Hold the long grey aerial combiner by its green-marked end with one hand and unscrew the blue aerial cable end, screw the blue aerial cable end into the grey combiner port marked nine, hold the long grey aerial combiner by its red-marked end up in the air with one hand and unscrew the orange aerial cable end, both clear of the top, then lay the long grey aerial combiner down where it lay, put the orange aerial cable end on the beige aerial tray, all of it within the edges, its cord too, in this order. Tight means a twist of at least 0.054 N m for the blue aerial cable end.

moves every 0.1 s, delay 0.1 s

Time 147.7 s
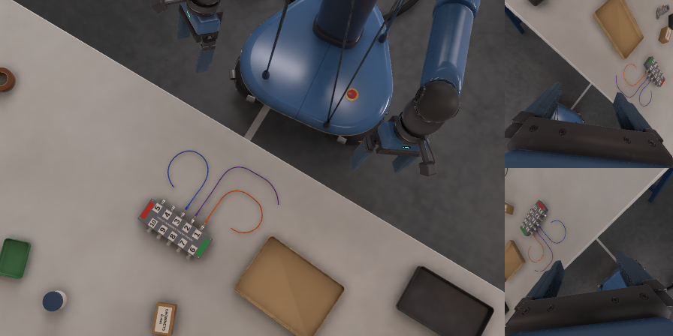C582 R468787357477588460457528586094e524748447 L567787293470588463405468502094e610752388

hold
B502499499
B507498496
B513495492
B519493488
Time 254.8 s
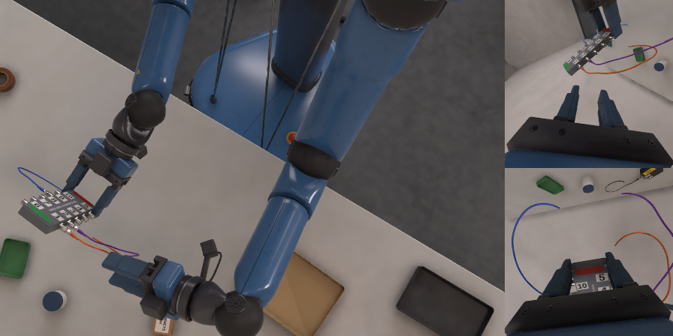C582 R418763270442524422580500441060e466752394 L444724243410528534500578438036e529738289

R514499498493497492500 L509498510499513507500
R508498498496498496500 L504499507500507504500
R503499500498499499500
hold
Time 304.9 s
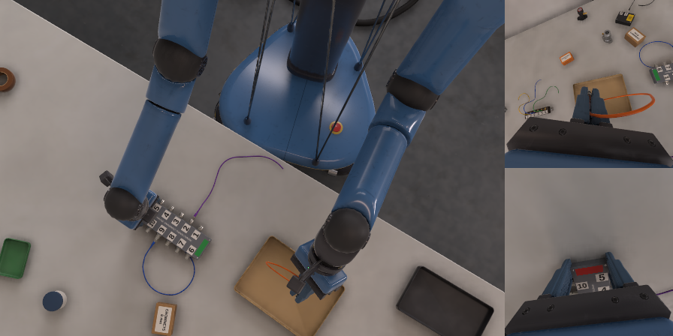C582 R436831273500600500556500583060e468740338 L524774226471580447445531578007e578748324

hold
hold
hold
hold
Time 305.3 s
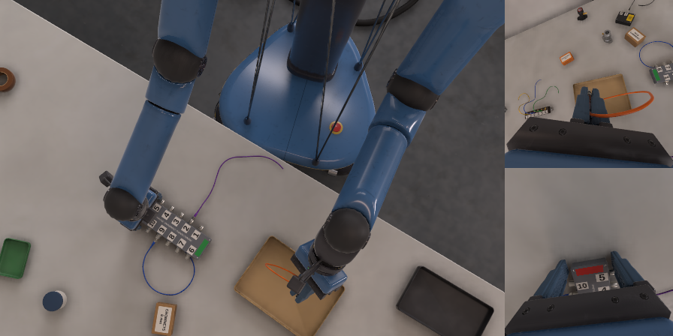C582 R436831273501600500556500583078e468739338 L524774226471580447445531578007e578748324

hold
hold
hold
R501500500 L501500500
hold
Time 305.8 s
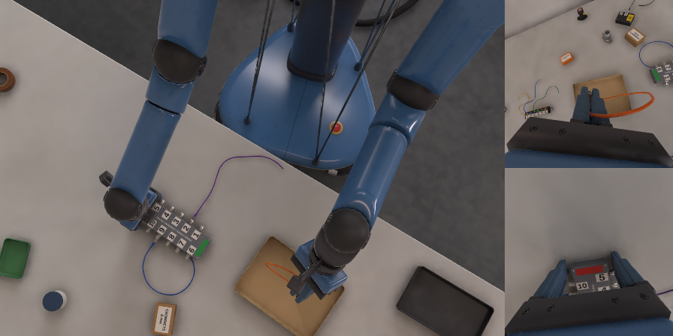C582 R436831273500600500556500583078e468739338 L524774226471580447445531578007e578748324

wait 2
L500500500
R500498500 L501503498500499500500
R500495500 L502508494
R500489500 L503515490499498499500
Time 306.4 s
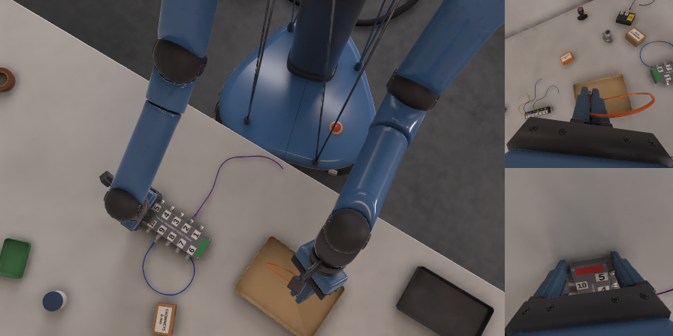C582 R436831273500600500556500583078e468740338 L524775225471580447445531577007e578748324

R500483500 L505521486498497498500
R499475499 L507526482498497498500
R499469497499500501500 L507529480498497499500
R497462492497500502500 L507530481498497499500
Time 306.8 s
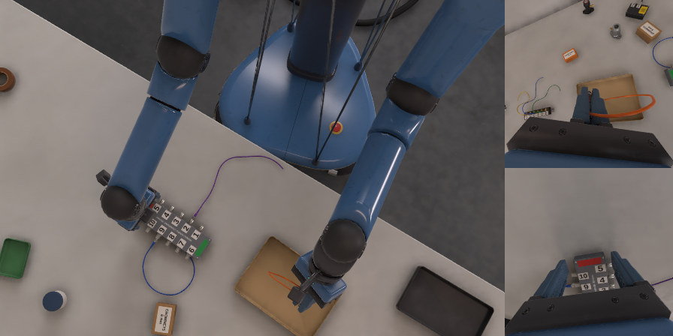C582 R436823272500600500556500583078e470741341 L526784219475580445443534575007e578747322

R494456488495500502500 L507531484498497498500
R492454485492500503500 L505530488
R491456483491500504500 L503531492499499499500
R493465485493500504500 L501530496
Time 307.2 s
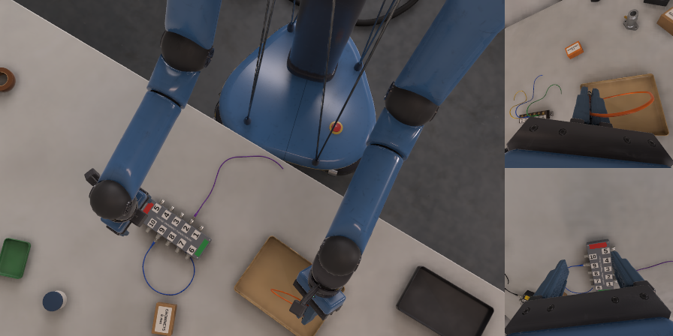C582 R434805267496600492556509582078e471743344 L529798212479579442440536572007e576745317

R495475489495500503500 L500528498500499500500
R497486494497500501500 L499527498
R499494498 L498525496
L499523496
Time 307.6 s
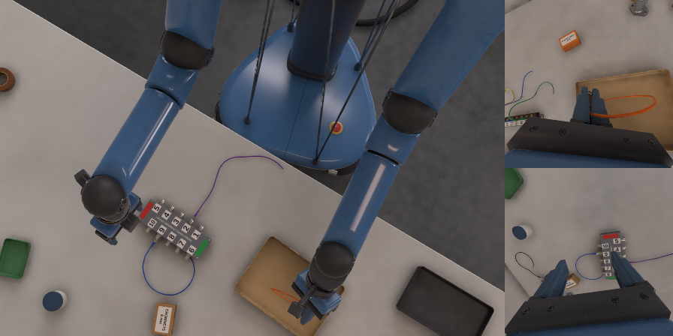C582 R431793263492598483555518581078e471743344 L529811210480579442440537571007e575743313

L499521496
L499519497
L499516498
L500513498
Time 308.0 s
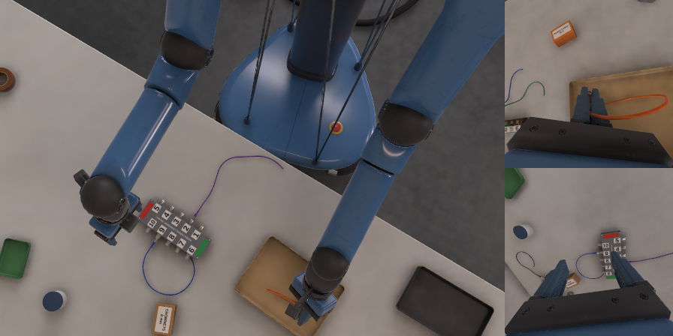C582 R431793262492598483555518581078e471743344 L528821208480579442440537571007e571740307

L500510499
L500506500
L499503500
hold
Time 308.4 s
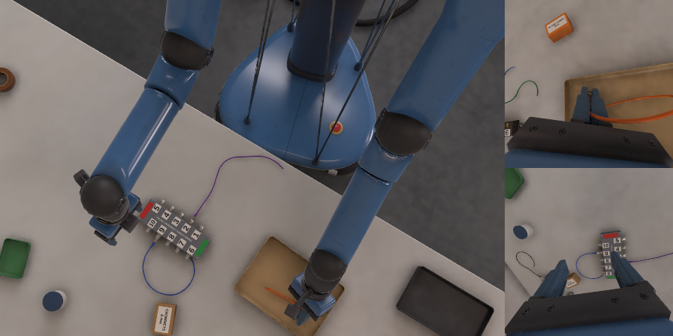C582 R431793262492598483555518581078e471743344 L528826207480579442440537571007e569736302

hold
hold
L501500500500500500523
hold
L500499500
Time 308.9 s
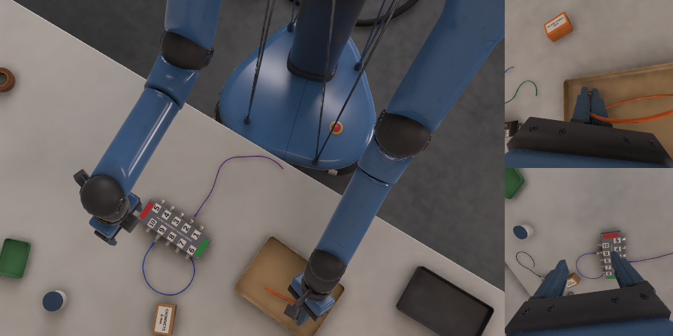C582 R431793262492598483555518581078e471743344 L528826207480579442440537571007e569736301

hold
hold
hold
L500500501
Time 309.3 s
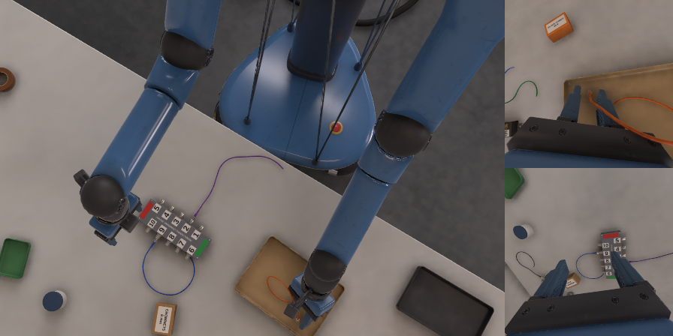C582 R431793262492598483555518581078e471743344 L528826207480579442440537571030e569736301

L501499502
L502497504
L503494507
L503491511
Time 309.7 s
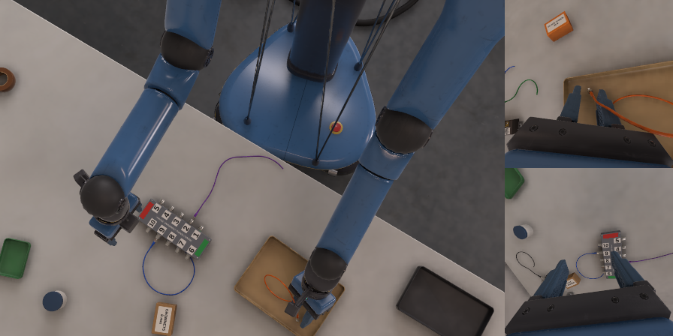C582 R431793262492598483555518581078e471743344 L528826208480579442440537571030e570737304

L504489514
L506488516
L506487517
L506486517
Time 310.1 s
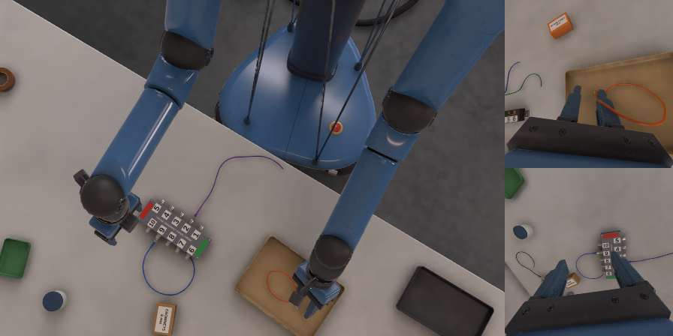C582 R431793263492598483555518581078e471743344 L531820215480579442440537571030e575744314

L506485518
L507483521
L508480522
L507476521
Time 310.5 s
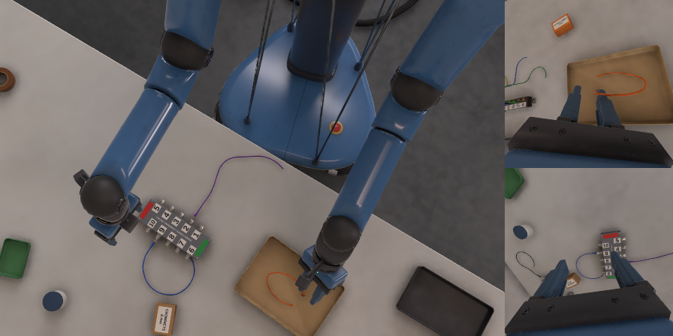C582 R431793262492598483555518581078e471743344 L534813224480579442440537571030e580749326

L506472520
L506471518
L505471515
L504476511
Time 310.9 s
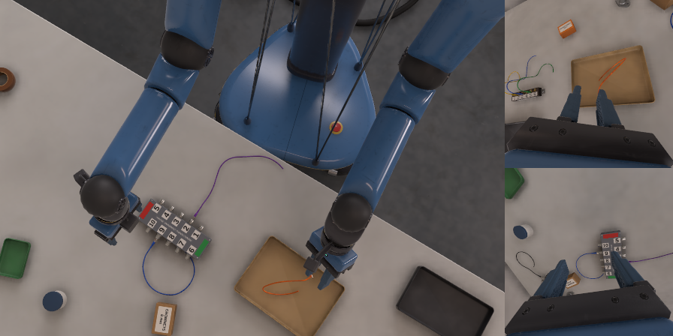C582 R431793263492598483555518581078e471743344 L536802232480579442440537571030e585752336

L503484507
L501491503
L500496501
hold
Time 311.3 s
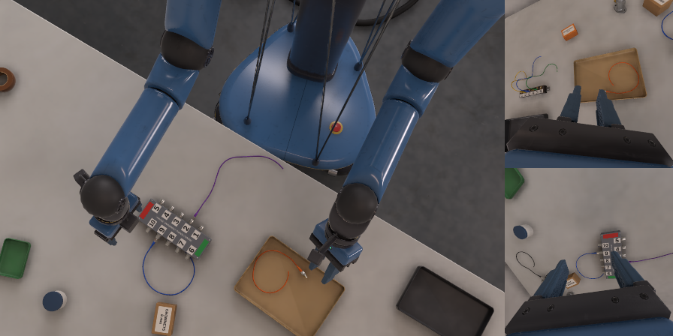C582 R431793263492598483555518581078e471743344 L538794235480579442440537571030e587752340

hold
hold
hold
hold
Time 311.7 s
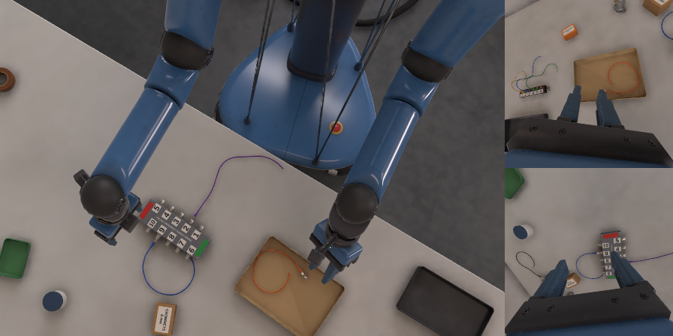C582 R431793262492598483555518581078e471743344 L538794235480579442440537571030e587752340

hold
hold
hold
hold
